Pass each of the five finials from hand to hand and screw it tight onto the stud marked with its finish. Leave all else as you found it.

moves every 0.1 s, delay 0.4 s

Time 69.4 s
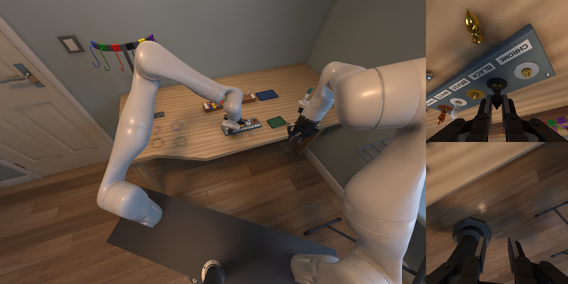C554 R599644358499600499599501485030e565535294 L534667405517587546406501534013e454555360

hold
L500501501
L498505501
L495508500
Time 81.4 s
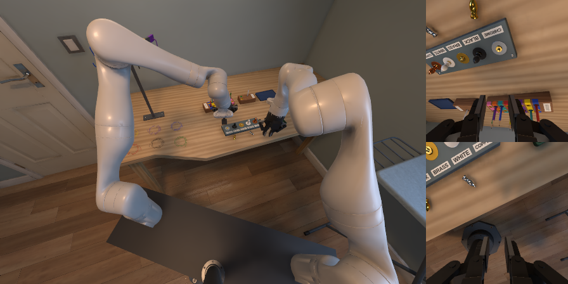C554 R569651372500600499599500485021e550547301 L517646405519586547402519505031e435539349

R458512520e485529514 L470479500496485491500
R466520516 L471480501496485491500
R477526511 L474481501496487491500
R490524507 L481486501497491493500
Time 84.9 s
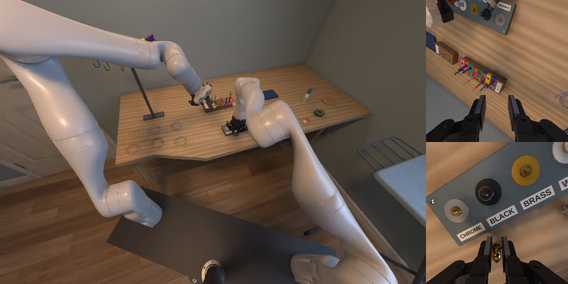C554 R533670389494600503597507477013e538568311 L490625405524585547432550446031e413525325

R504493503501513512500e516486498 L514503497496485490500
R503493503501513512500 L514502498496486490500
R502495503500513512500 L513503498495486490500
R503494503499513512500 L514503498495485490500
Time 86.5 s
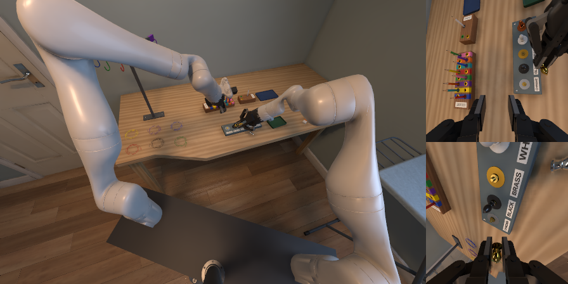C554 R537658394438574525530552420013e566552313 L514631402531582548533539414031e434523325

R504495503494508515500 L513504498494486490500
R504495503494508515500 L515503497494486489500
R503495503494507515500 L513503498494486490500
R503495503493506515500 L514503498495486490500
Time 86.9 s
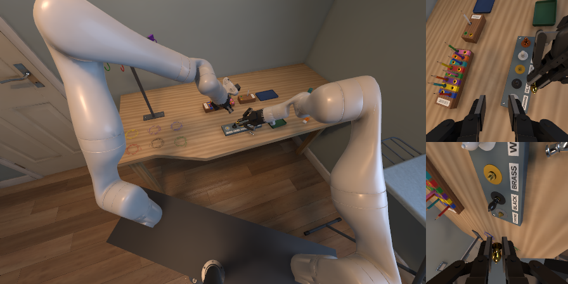C554 R538655396427562529507549413013e573554316 L520632401533580549557524422031e441523324

R503495503493506515500 L514503498495486490500
R503494503493506515500 L514503497494486490500
R503494503493505516500 L513503498494486490500
R504495503493504515500 L513503498494487490500
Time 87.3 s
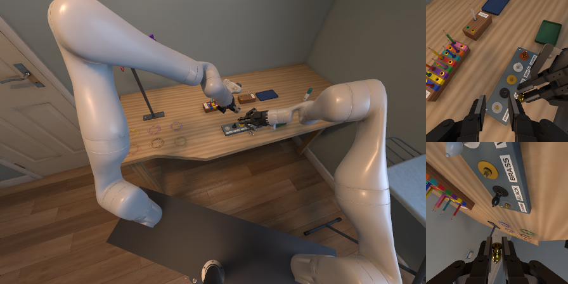C554 R540653397417546533484537409013e584559321 L527634400536579550578505437031e449524322

R503496502493503514500e513515508 L512503499494488491500
R501496502495502510500 L509502499496491493500
R501498501497502506500 L505502499498494496500
R501499501499501503500 L502501499499497498500
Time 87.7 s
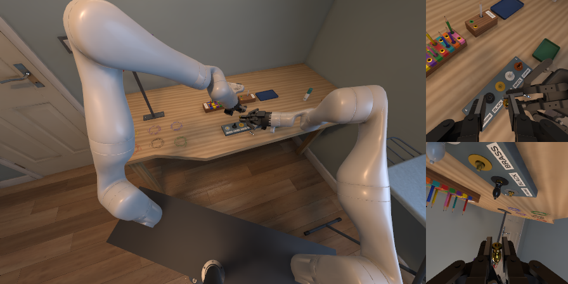C554 R541650398412532536471523407013e590563323 L533636399537578550588488453031e454524321

hold
R500500500
hold
L500500500
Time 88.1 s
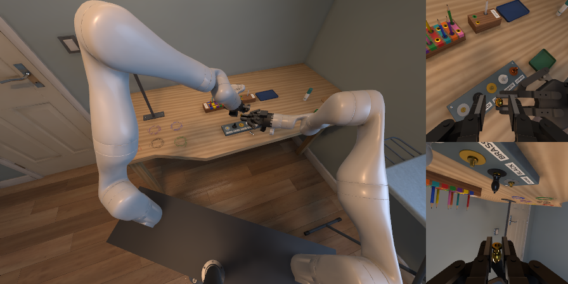C554 R542649399410523537465513407013e594568326 L536636399538578550591478466031e458525320

L502504500499501500500
L504508501498501500500
L504512501497501500500
L504512501498500499500
L503510501499500499500
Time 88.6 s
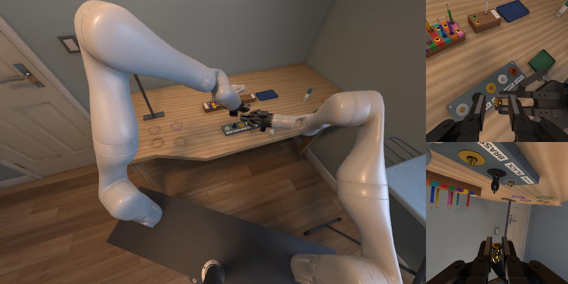C554 R542649399410522537465513407013e595569326 L536636399538578550591477465031e458525320

L502508499
hold
hold
L501500500
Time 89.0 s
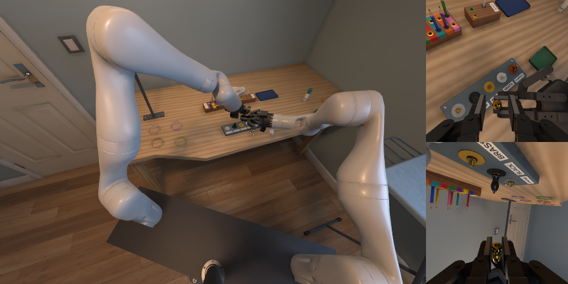C554 R542649399410522537465513407013e595569326 L538641399539579547591476466031e459527324

L500500500500500500469
hold
hold
hold
hold
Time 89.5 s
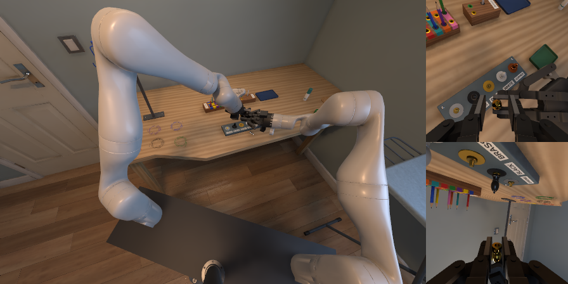C554 R542649399410522537465513407013e595569326 L539643399539579547591475465031e460528325

hold
hold
hold
R500500500500500500517
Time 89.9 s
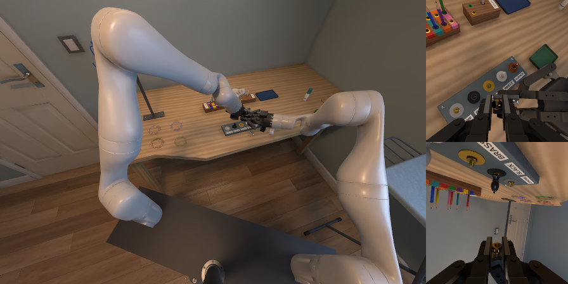C554 R542649399410522537465513407013e595569326 L538643399539579547591475465013e460528325

hold
hold
hold
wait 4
R504500498 L500499500500500501500
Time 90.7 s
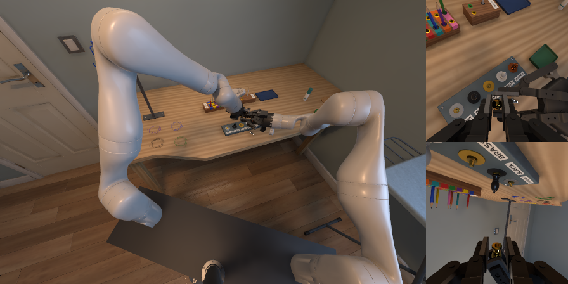C554 R542649399410522537465513407028e595569326 L538643399539579547591475465013e460528325

R510501496 L499498500500500502500
R521503493498500498500 L503506504500500505500
R532505489495501495500 L509522515500500510500
R541507488492502492500e507487492 L514535521500499514500e538529523
R543509487489502489500 L514537521501499514500e540533522
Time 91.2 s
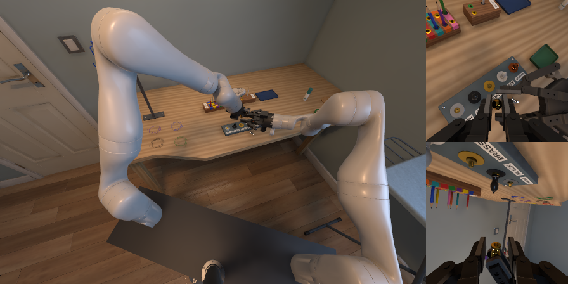C554 R543649398410522537465513407030e595569326 L538643399539580547591476465013e460528325

R540508487489501489500 L511532516501500511500e535529514
R538507488490502489500 L506527508501500507500
R531507490491502491500 L502519503501500503500
R519503493494501494500 L501512500
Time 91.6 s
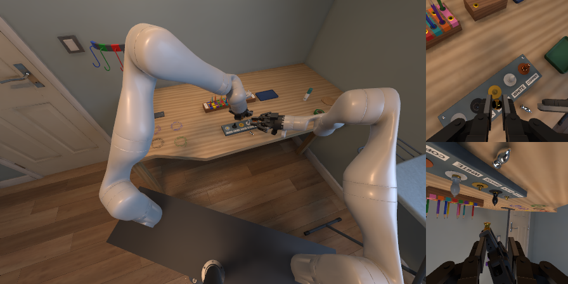C554 R558652393413534536464507407030e599565324 L542653406525585546593491466013e469535331

R511503496496500496500 L500506501500500501500
hold
hold
L500500500
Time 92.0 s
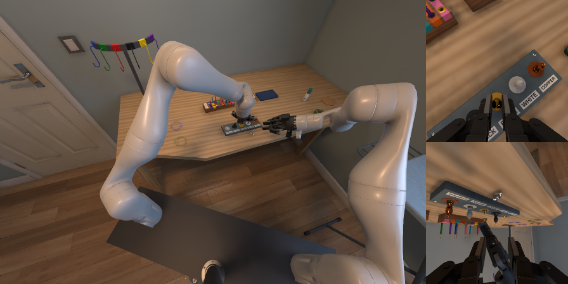C554 R573655389420550533462499408030e600560320 L545663409518587547594500466013e481545335

hold
R500500500
hold
R500500500498501498500 L500502500498500500500
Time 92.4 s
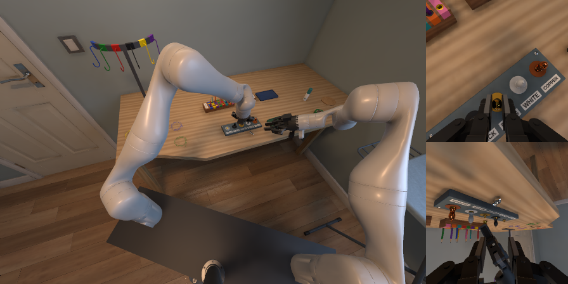C554 R575655388421553531462498408030e600559320 L545665409517587547594500466013e482546335

R500500500496502495500 L501504500497500500500
R500500500493503491500 L500505501
R501502500489504488500 L500505500498500499500
R501500501489505486500 L500504499
R501501500489505486500 L500503500500501500500
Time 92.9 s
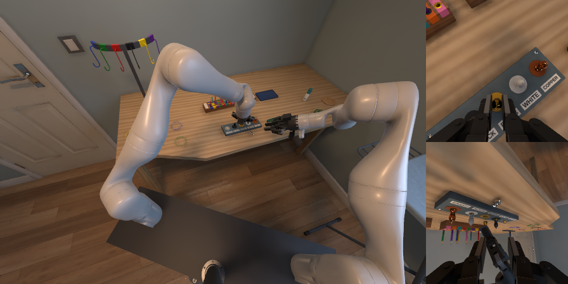C554 R575655388424557531460497408030e598557319 L545666409517588545594500466013e481547337

R501500499489505486500 L500502500500508501500
R501501499489506485500e464497495 L500502500499516500500
R500500500489506485500 L499502500500519500500
R500501500490506485500 L500502500500519500500
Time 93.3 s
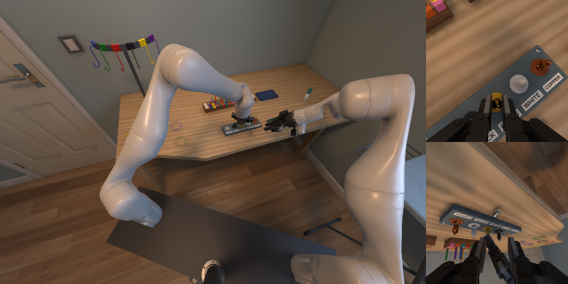C554 R575656388436573526454491412030e589553316 L545667409518588544594498466013e481547339

R502502500490507485500 L500502500500519500500
R500501500491506485500 L500502500500519500500
R501502499492506485500 L500503500500518500500e470513527
R500502499492507486500 L500503500500518500500e468517528
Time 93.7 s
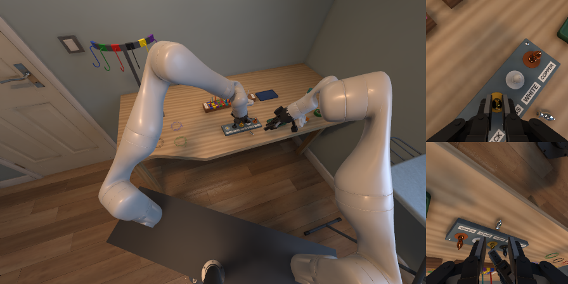C554 R576656388456588518443488418030e575551314 L545667409527588539583499445013e473547344

R500502499492507486500 L499502500500518500500
R501500500493506486500 L499502500499518500500
R501501500495504489500 L499502500500518500500
R501501499497503492500 L499502500500517500500
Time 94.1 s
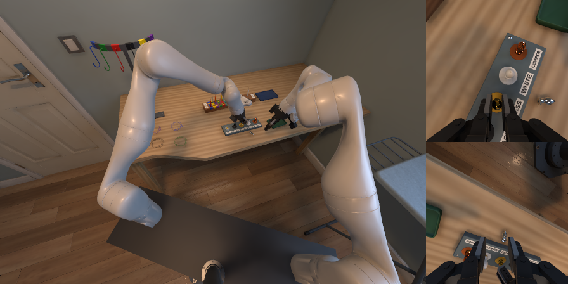C554 R577656387478597509433492426030e562554313 L545667409536588529565499424013e460551355

R500501499498502495500 L499502500500517500500
L499502500500518500500
R500501500499500500500 L499502500500518500500
L499500500500518500500
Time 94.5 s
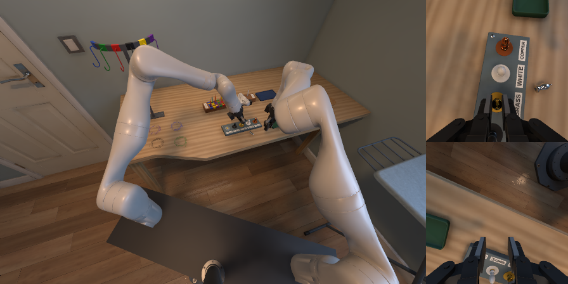C554 R577656387497600501426499433030e552561314 L545667410543589518541499409013e448559365

L499498500500516499500
L499498500500509499500
hold
hold
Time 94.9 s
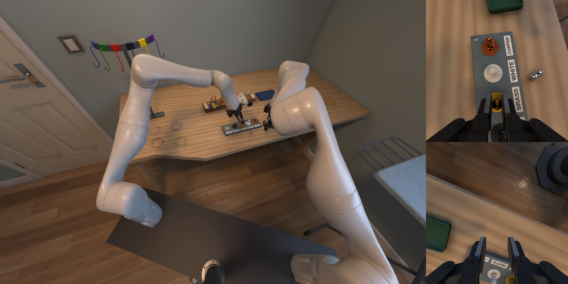C554 R577656387500600500425500434030e551562314 L545667410546589506515499401013e441569372

L499498500500500500510
L499498500500500500505
hold
hold
hold
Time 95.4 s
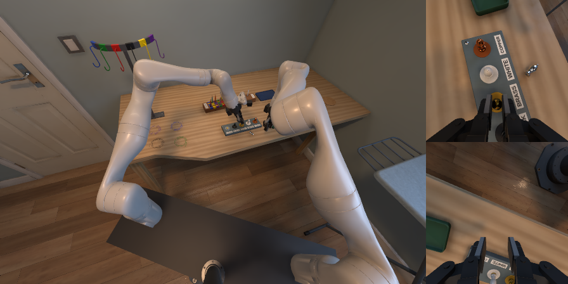C554 R577656387500600500425500434030e551562315 L545667410547588500503499400013e439575376

hold
hold
L500503497
L501506494501500500500
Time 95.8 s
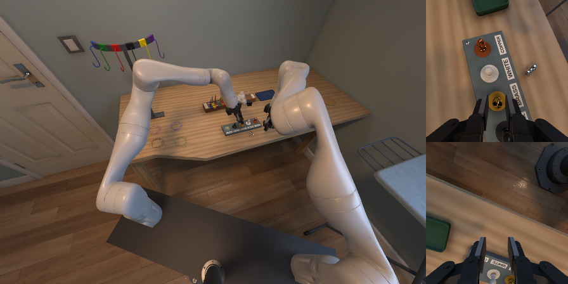C554 R577656387500600500425500434030e551562315 L544666410547588500503499400023e439575375

L506506495
L513504495
L513503500500501501500
L507502507
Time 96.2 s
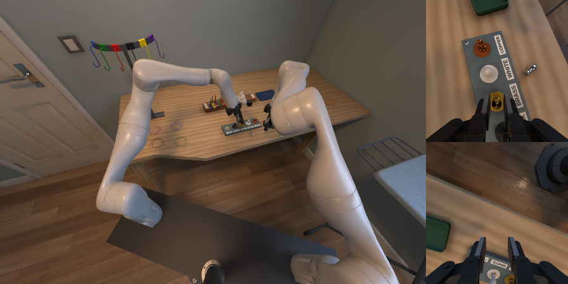C554 R577656387500600500425500434030e551562315 L545667409547588501503499400018e439574375

L497502509
L486500506
L480499503e480498502
L479499503
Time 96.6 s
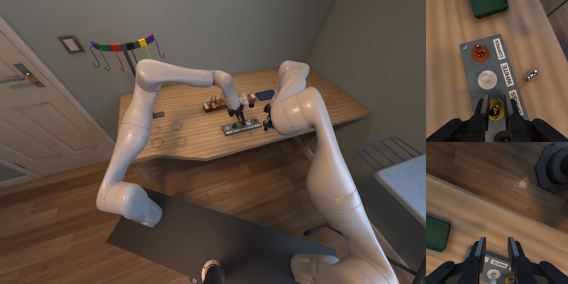C554 R577656387500600500425500434030e551562315 L548668409546589502503500400018e443575375

L485500499
L493499492
L504499491
L514500495
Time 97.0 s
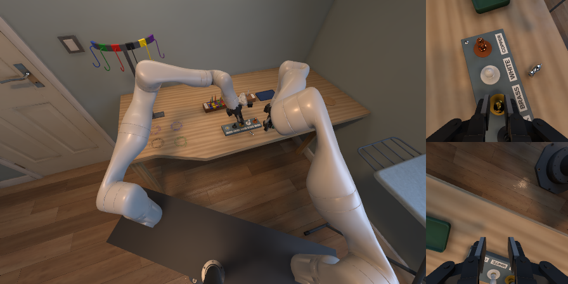C554 R577656387500600500425500434030e551562315 L544668410546589501503500400019e440576376

L520500496
L521501496
L516501501
L508501507
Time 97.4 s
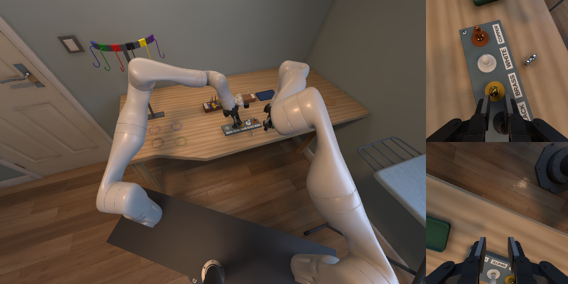C554 R577656387500600500425500434030e551562315 L542668409546589502504501400019e438574375

L496500509
L486499506
R500500500 L480500503
L479500503
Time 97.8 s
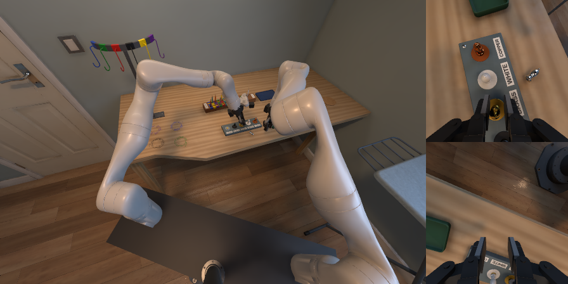C554 R577656387500600500425500434030e551562315 L548668409546589502503501400018e443576375

L484500499
L492500493
L504500491
L514500494
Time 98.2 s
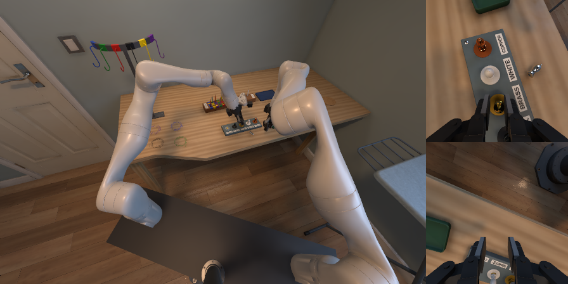C554 R577656387500600500425500434030e551562315 L545669410546589501503500400019e440576376

L520500496
L521501496
L516501501
L508501507
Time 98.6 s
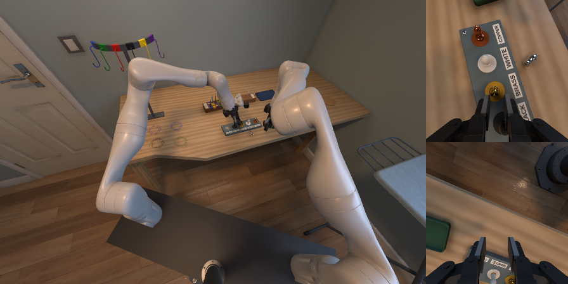C554 R577656387500600500425500434030e551562315 L541669409546589502504501400019e436573375

L496500509
L486500506e485502503
L481500503
L479500503
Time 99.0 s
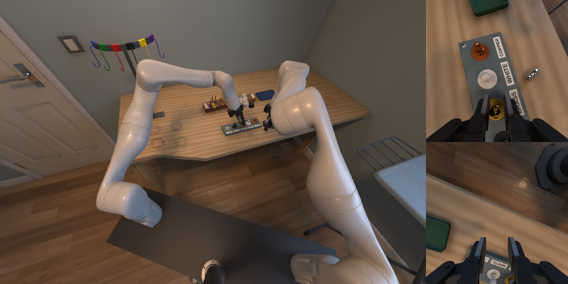C554 R577656387500600500425500434030e551562315 L549669409546589502503500400018e444576376

L485500499
R500500500 L493499492
L504499491
L513500495
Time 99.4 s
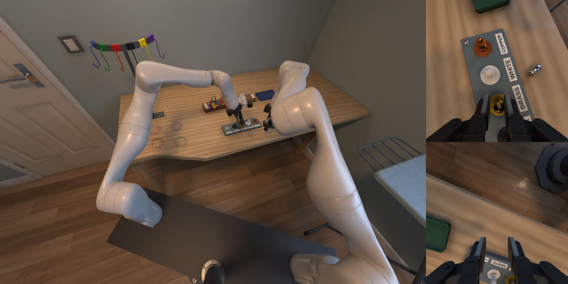C554 R577656387500600500425500434030e551562315 L545669410546589501503500400019e439576376

L520501496
L521501496
L515501501
L508501507
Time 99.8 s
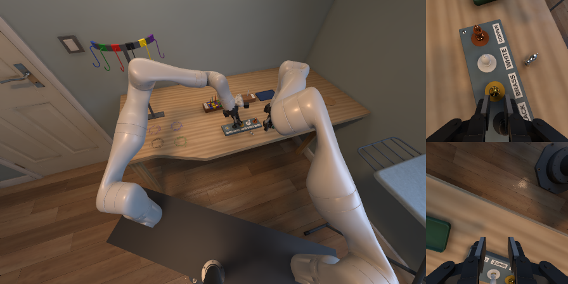C554 R577656387500600500425500434030e551562315 L541669409546589502504501400018e436574375

L497501509
L486500505
L480500503
L481500504
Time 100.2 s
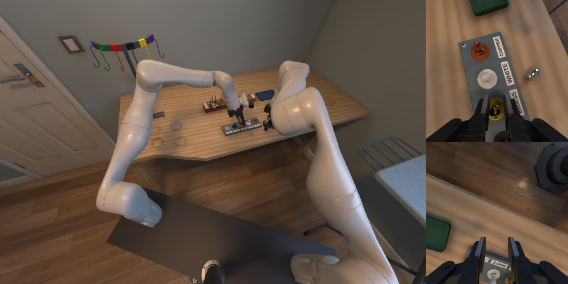C554 R577656387500600500425500434030e551562315 L548669409546589502503500400018e444577376

L487500499
L493500492
L502500491
L512500495
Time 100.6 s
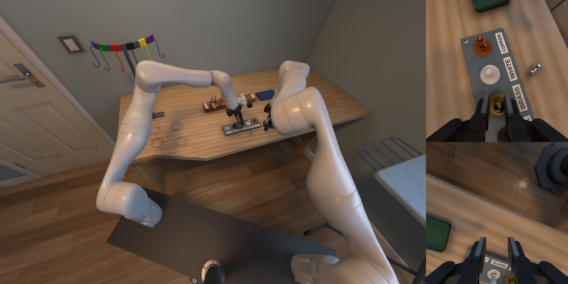C554 R577656387500600500425500434030e551562315 L544669410546589501503500400019e438576376

L517500496
L518500496
L513501501
L507501507
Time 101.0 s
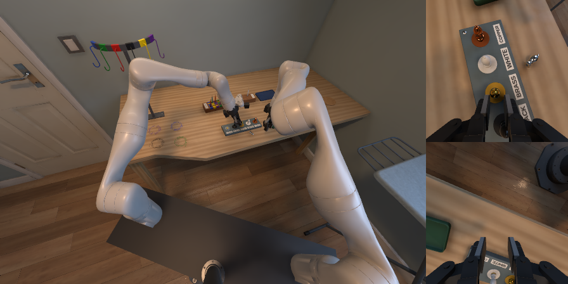C554 R577656387500600500425500434030e551562315 L541669409546589502504501400019e437573375

L497501509e497508504
L489499505
L488499504
hold
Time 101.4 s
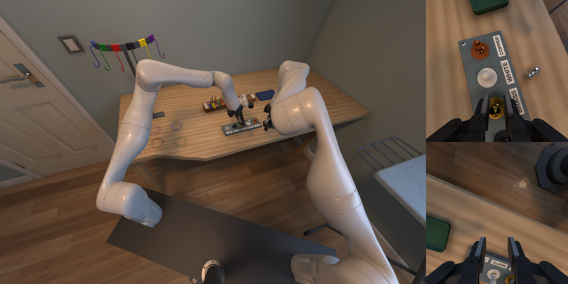C554 R577656387500600500425500434030e551562315 L547669409546589502503500400018e442575375

hold
L490500503500496500500
L485500502500494500500
L488500496501493500500
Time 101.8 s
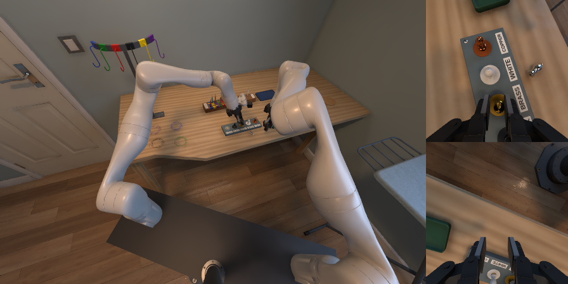C554 R577656387500600500425500434030e551562315 L545669410546589501503500400019e440577376

L497499491501493500500
L507499492500494500500
L514500497500494500500
L518500498500494500500
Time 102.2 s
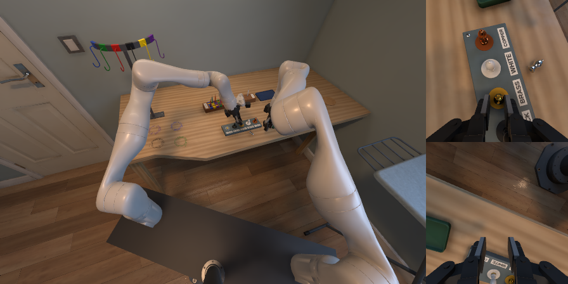C554 R577656387500600500425500434030e551562315 L542669410546589503507499400019e438575376

L517500500500494500500
L510500505499495500500
L501500509499495500500
L492501507500494500500
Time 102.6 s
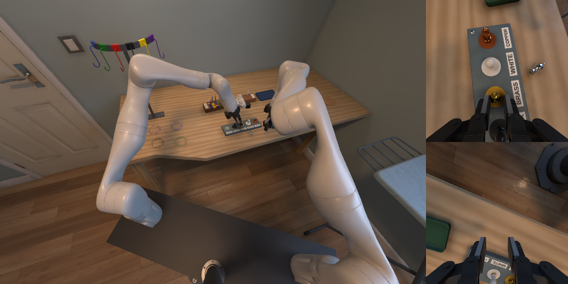C554 R577656387500600500425500434030e551562315 L543669409546588509518501402019e440569372

L486500501501493500500
L482500499501493500500
L483500497500493500500
L490500493500493500500
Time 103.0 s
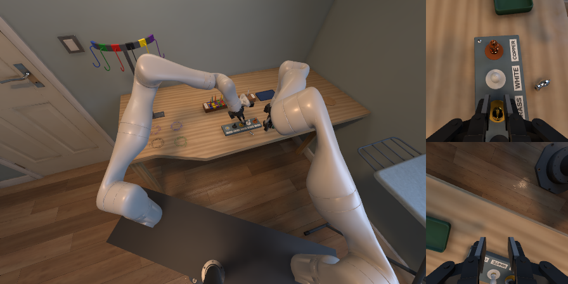C554 R577656387500600500425500434030e551562315 L547669411545589512527499404019e445567371

L499500490500493501500
L509499494500494501500
L514499501501494500500
L518499504501494500500
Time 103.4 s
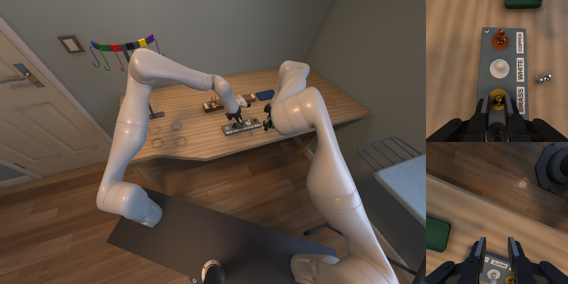C554 R577656387500600500425500434030e551562315 L543669409544588516536500407018e444562368

L516499505500495500500
L508500508500495499500
L498500509500494499500
L490500505500493500500e499495496
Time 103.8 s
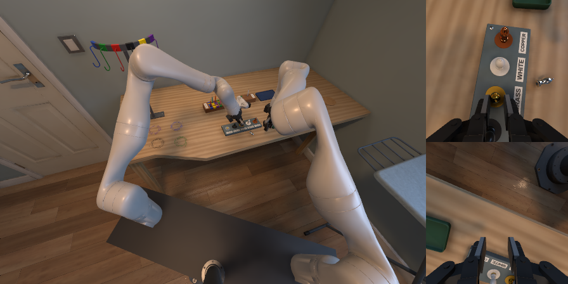C554 R577656387500600500425500434030e551562315 L545670409541589522547500412019e452557363

L488499498500494500500
L491499496500496500500
L497500496
L499500497499500500500
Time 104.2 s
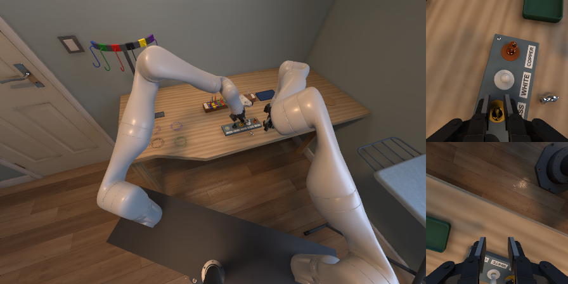C554 R577656387500600500425500434030e551562315 L547670411539589525554500416018e455558362

hold
hold
L501500499500500500482
hold
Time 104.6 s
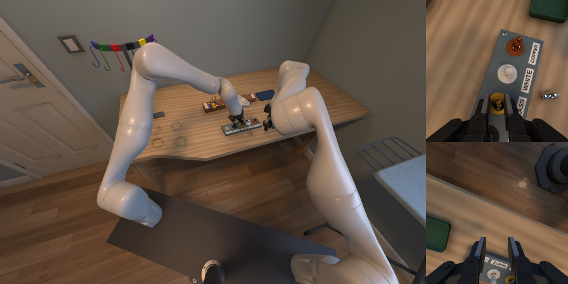C554 R577656387500600500425500434030e551562315 L545669410538588527559499419018e455555360

hold
hold
hold
hold
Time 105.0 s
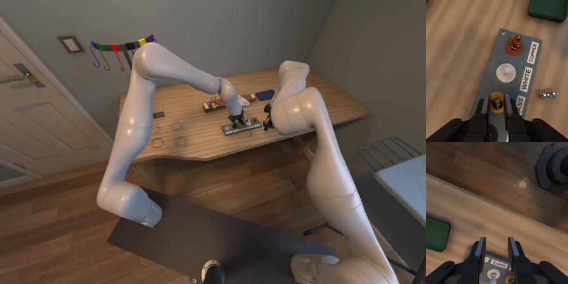C554 R577656387500600500425500434030e551562315 L545669409539588526558498419018e454555360

L500500500500501500500
L500500500500508500500e487510511
L500500500500514500500e477518520
L500500500500517500500
